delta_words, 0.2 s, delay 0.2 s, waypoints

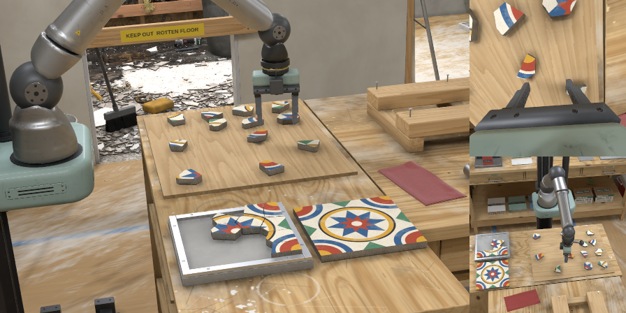R 71 651 1815, 0 100 0, 100 0 -1, 74. Base. Camera 723, -2 38 92, 100 5 0

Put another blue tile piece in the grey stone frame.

R right 26 down 3 away 107 ccw 7 B500499500
